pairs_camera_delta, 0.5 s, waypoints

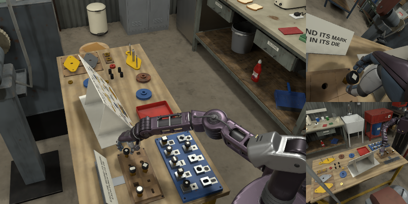R -116 209 1240, -1 76 65, -90 -29 33, 38, tips 12 14 105, 20 64 106, 5 64 105, -8 33 55, -18 33 50. Base. Camera 1843, 1 -76 -65

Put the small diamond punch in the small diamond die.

position x=+0 y=+0 z=+0 rotation rx=-0.4 ry=+0.0 rz=+0.0 grip=-13 thumb thumb_x=+0 thumb_y=+7 thumb_z=+0 index index_x=+0 index_y=-9 index_z=+0 middle middle_x=+0 middle_y=-7 middle_z=+0 ring ring_x=+0 ring_y=+1 ring_z=-1 little little_x=+0 little_y=+0 little_z=+0 | base forward=+0 left=+0 turn_left=+0.0
